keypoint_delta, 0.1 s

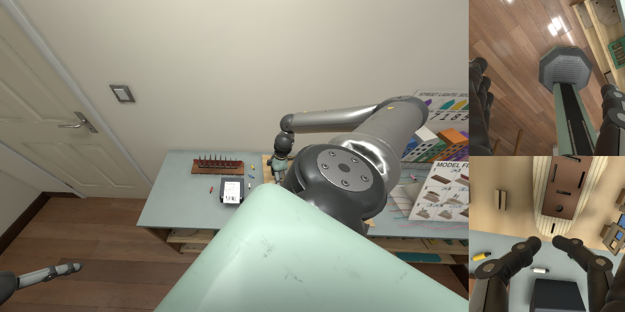R 210 675 455, 2 100 -5, 23 -5 -97, 12, tips 0 -16 145, 23 101 131, 0 14 147, -23 103 129. L -435 464 -13, 0 100 0, 63 0 78, 126, tips 0 76 145, 23 -74 147, 0 -74 147, -23 -74 147. Base. Head -51 49. Camera 768, 0 75 66, 100 0 0

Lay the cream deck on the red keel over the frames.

R549511488503500506493500495t500500500i500502498m500500500r500499500 L500500500 B500500500 E501500
